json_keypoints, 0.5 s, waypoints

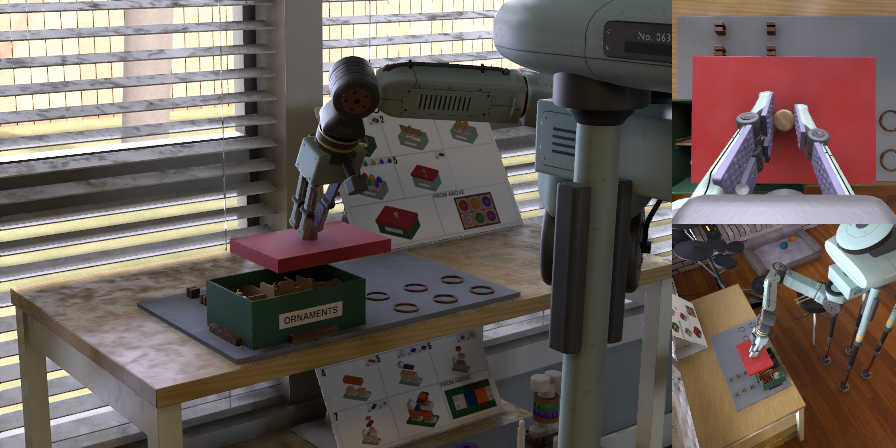R 756 57 153, 47 1 -88, 2 -100 0, 20. Base. Camera -664 948 558, 81 -54 -24, -55 -83 0
{"arm": {"points": [699.5, 56.1, 258.7, 755.6, 76.8, 152.8, 756.4, 36.8, 152.9]}, "base": [0.0, 0.0, 0.000]}

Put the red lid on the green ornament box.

{"arm": {"points": [658.6, 124.5, 247.7, 714.8, 135.9, 141.8, 715.4, 115.9, 141.8]}}
